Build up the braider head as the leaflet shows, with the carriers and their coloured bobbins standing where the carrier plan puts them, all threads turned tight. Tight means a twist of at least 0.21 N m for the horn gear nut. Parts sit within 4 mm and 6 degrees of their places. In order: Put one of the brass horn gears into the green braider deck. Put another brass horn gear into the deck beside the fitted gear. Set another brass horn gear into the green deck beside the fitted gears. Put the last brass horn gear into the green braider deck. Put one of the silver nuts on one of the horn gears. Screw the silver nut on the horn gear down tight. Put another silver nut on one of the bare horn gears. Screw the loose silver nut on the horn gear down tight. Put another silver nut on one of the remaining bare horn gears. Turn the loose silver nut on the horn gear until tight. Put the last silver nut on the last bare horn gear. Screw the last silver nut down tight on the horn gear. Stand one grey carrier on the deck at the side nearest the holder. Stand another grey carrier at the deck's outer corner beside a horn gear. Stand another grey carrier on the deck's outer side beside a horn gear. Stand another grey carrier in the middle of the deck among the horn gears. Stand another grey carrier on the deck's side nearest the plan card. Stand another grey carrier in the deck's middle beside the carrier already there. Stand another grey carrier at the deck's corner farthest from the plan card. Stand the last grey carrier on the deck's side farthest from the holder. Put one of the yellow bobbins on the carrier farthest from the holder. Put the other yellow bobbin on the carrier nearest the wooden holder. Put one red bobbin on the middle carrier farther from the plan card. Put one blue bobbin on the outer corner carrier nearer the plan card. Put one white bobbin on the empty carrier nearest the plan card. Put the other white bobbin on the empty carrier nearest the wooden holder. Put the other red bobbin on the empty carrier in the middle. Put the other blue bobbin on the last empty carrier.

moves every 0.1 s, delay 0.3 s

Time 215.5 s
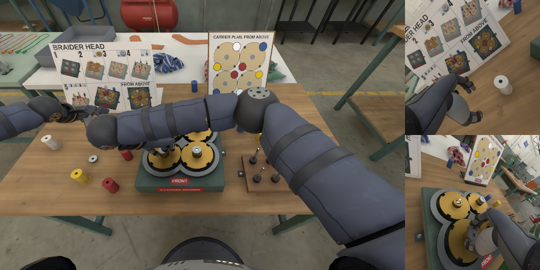C552 R466614327500600501573499568022t515528624i523563625m506567625r490541561l478540556e527558314 L395626363501600500504500400050t515486624i524421626m506421625r490460566l479461559e366553267 E500552

Rt500499500i500501500m500501500r500500501l500500501
Rt500498500i499502500m500502500r500500501
Rt500497500i499503500m500503500
Rt500496500i500505500m500504500
Rt500493500i500510500m500507500r500500501l500500501
Ri500511500m500504500r500500502l500500502
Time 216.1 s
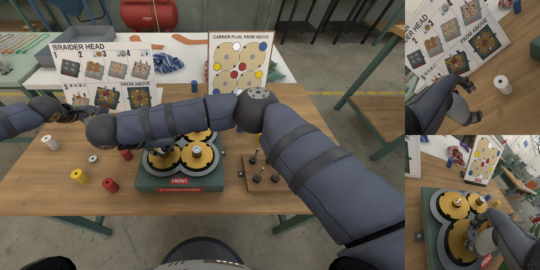C552 R466614327500600501573499568024t515526624i524563625m507568625r490541562l479540556e526558314 L395626363500600500504500400050t515486624i524421626m506421625r490460566l479461559e366553267 E500552

Rl500499502
Rt500499500i500502500r500500502l501499502
Rr500500502
Rl501500501
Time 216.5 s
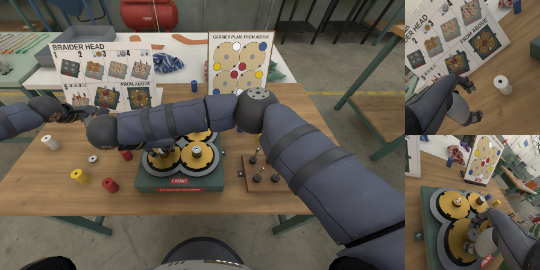C552 R466614327500600500574499568038t515520624i523572625m507575625r490541563l478540557e526558314 L395626363500600500504500400050t515486624i524421626m506421625r490460566l479461559e366553267 E500552

R501500498l500500501
R502500498500487500500r500499501e508491504
R501500499499466500500
R501500500499453500500e536497511
R501500500500449501500e545518509
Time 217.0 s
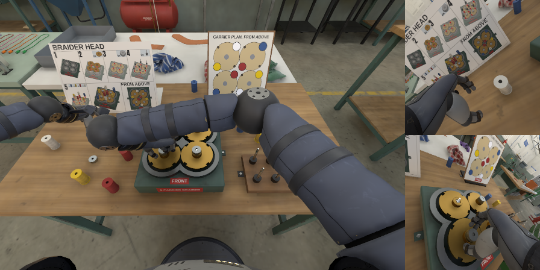C552 R466614327500600500574500568040t515519624i523575625m507574625r490541565l479539559e526558314 L395626363500600500504500400050t515486624i524421626m506421625r490460566l479461559e366553267 E500552

R501500500500449501500e549524506
R500500500500450500500e548519503
R500500500500450500500
R500499500500450501500
